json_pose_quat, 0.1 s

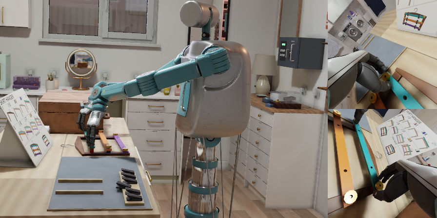R 566 -245 59, 0 0 -100, 73 68 0, 34, tips 15 22 124, 24 71 125, 7 71 125. L 541 73 62, 0 0 -100, -17 -98 0, 34, tips 15 -23 124, 24 -71 126, 6 -71 125. Base. Camera 559 2048 530, -16 -97 -15, -99 16 5
{"right": {"position": [0.566, -0.245, 0.059], "rotation": [0.002, 0.401, 0.916, 0.000], "gripper": 0.034, "thumb": [0.015, 0.022, 0.124], "index": [0.024, 0.071, 0.125], "middle": [0.007, 0.071, 0.125]}, "left": {"position": [0.541, 0.073, 0.062], "rotation": [0.002, -0.996, 0.087, -0.001], "gripper": 0.034, "thumb": [0.015, -0.023, 0.124], "index": [0.024, -0.071, 0.126], "middle": [0.006, -0.071, 0.125]}, "base": [0.000, 0.000, 0.000]}

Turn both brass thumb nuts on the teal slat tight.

{"right": {"position": [0.567, -0.245, 0.059], "gripper": 0.031, "thumb": [0.015, 0.025, 0.124], "index": [0.024, 0.067, 0.125], "middle": [0.007, 0.067, 0.125]}, "left": {"position": [0.541, 0.073, 0.061], "rotation": [0.002, -0.996, 0.088, -0.001], "gripper": 0.030, "thumb": [0.015, -0.026, 0.124], "index": [0.024, -0.067, 0.125], "middle": [0.006, -0.068, 0.125]}}
